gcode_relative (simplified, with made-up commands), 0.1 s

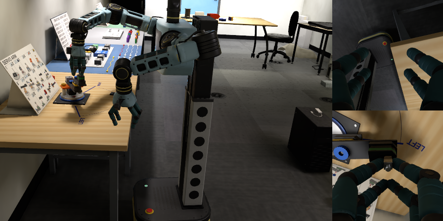R 507 21 207, 6 4 -100, -37 93 2, 6, tips 19 -10 131, 19 12 131, -19 5 130, -19 -5 130. L 282 440 135, -6 -17 -98, 94 -35 0, 54, tips 19 35 131, 19 -35 131, -19 -35 131, -19 35 131. Base. Camera 315 1659 674, -14 -92 -37, -99 13 6

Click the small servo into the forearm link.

T1 G91 G1 X0.1 Y0.2 Z-4.8 A0.0 B0.0 C0.0 S0.0
